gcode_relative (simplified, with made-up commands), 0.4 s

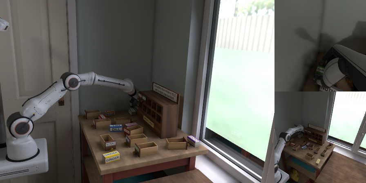R 872 298 35, 1 47 -88, 100 -2 0, 25, tips 22 34 177, 22 99 178, 9 61 105, -14 57 94, -30 56 85. Base. Camera 188 -1279 600, 39 89 -25, 92 -39 3

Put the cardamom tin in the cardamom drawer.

G91 G1 X-0.3 Y0.3 Z-0.4 A0.0 B0.0 C0.0 S14.5
M100 (thumb) 0.0 8.2 0.0
M100 (index) 0.3 -5.6 0.1
